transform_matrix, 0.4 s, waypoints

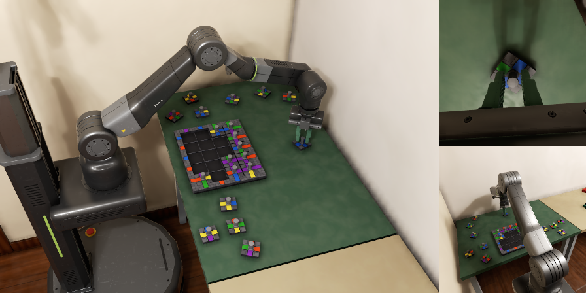R 747 -54 30, 0 0 -100, 83 -55 0, 22. Base. Camera 143 -1078 1079, 20 70 -69, 96 -28 0
matrix: 0.551 0.835 -0.004 0.747 0.835 -0.551 -0.001 -0.054 -0.003 -0.003 -1.000 0.030; gripper: 0.022
base: 0.000 0.000 0.000

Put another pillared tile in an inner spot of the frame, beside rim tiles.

matrix: 0.551 0.834 -0.004 0.747 0.834 -0.551 -0.001 -0.054 -0.003 -0.003 -1.000 0.028; gripper: 0.010
